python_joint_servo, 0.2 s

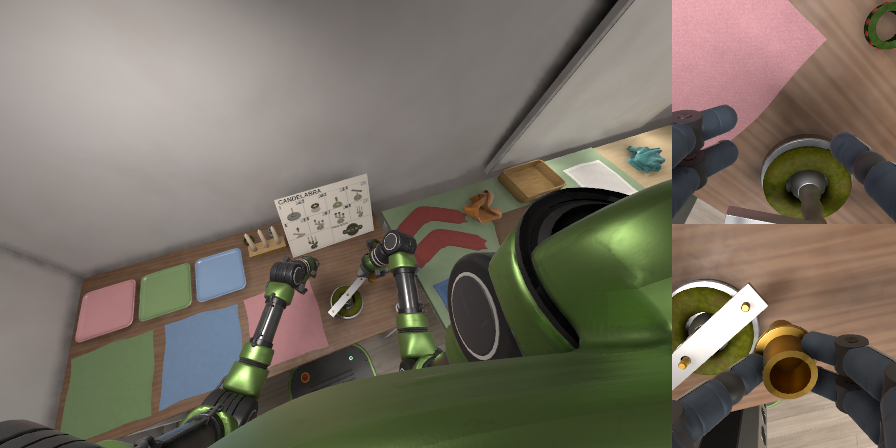R joints 19 -17 110 35 -98 81, 353 -260 207, 2 -9 -100, -12 -99 9, 20, tips 0 -18 145, 12 19 147, -12 19 146. L joints -33 -3 90 16 -50 154, 425 -33 167, 0 0 -100, 60 -80 0, 55, tips 0 37 145, 12 -36 146, -12 -35 146. Torso joints 841. Base. Head -20 58. Camera 97 -25 1073, 50 -18 -85, -34 -94 0
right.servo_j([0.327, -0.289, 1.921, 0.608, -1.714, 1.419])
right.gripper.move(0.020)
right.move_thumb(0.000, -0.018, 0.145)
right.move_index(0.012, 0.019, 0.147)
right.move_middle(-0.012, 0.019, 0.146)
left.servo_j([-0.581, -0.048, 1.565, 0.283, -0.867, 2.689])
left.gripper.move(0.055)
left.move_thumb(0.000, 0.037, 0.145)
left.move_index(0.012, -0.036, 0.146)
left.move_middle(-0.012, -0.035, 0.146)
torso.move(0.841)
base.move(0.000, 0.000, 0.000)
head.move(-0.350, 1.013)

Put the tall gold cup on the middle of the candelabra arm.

right.servo_j([0.249, -0.284, 1.917, 0.608, -1.788, 1.320])
right.gripper.move(0.005)
right.move_thumb(0.000, 0.001, 0.137)
right.move_index(0.012, 0.001, 0.140)
right.move_middle(-0.012, 0.004, 0.140)
left.gripper.move(0.056)
head.move(-0.352, 1.013)
